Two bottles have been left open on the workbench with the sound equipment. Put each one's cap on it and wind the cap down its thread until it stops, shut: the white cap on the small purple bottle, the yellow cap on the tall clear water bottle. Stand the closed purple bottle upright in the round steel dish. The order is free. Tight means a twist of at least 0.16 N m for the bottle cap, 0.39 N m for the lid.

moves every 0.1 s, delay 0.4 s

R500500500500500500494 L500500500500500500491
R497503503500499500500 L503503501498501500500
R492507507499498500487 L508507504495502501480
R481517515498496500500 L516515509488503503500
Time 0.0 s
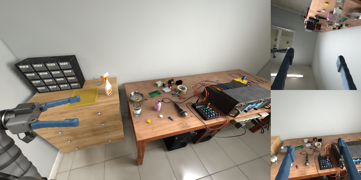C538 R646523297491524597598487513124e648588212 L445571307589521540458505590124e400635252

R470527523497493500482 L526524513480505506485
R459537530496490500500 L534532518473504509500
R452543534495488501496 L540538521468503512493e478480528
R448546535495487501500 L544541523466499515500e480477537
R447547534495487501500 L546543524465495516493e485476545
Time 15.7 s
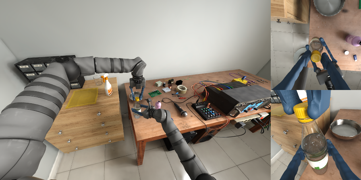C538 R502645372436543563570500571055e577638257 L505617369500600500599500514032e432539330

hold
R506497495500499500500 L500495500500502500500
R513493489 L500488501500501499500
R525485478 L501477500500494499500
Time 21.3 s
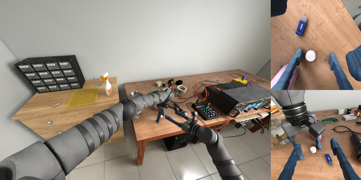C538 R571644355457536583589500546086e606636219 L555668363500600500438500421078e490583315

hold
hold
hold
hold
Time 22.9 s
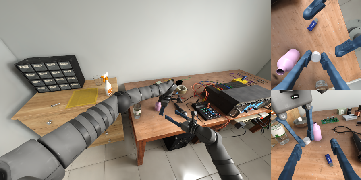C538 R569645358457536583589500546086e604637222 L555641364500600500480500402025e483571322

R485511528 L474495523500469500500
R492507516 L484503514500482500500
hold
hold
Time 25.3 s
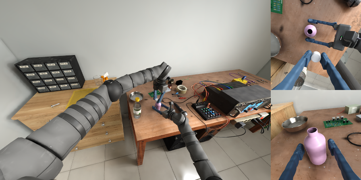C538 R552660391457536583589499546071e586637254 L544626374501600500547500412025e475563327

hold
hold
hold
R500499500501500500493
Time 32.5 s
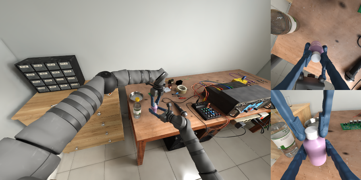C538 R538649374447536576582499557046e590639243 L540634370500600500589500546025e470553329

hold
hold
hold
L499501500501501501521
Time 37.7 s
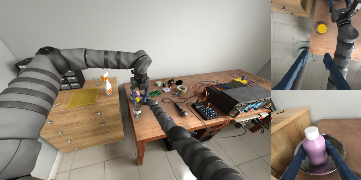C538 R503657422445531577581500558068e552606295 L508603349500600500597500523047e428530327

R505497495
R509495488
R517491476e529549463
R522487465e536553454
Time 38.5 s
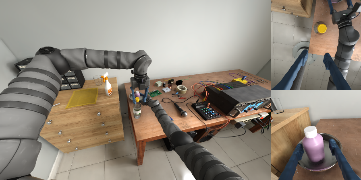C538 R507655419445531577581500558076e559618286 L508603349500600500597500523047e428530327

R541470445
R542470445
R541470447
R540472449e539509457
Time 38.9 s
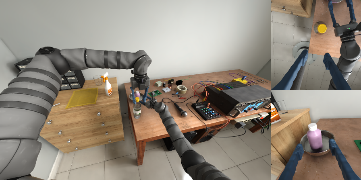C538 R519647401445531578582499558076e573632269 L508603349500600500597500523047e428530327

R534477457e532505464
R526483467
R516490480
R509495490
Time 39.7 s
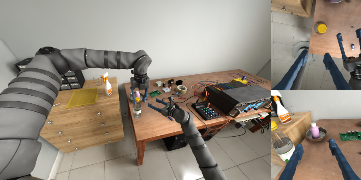C538 R538634376445531578582500558076e593637248 L508603349500600500597500523047e428530327

hold
hold
R500500500
hold
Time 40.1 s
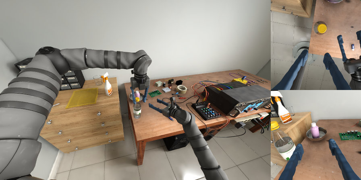C538 R539633376445531577581500558076e593637247 L508603349500600500597500523047e428530327

hold
hold
hold
hold
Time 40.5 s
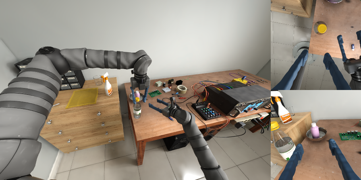C538 R539633376445531577581500558076e593637247 L508603349500600500597500523047e428530327

hold
hold
hold
hold
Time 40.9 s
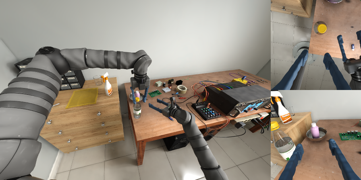C538 R539633376445531577581500558076e593637247 L508603349500600500597500523047e428530327

hold
hold
hold
hold
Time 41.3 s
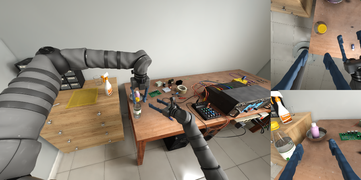C538 R539633376445531577581500558076e593637247 L508603349500600500597500523047e428530327

done
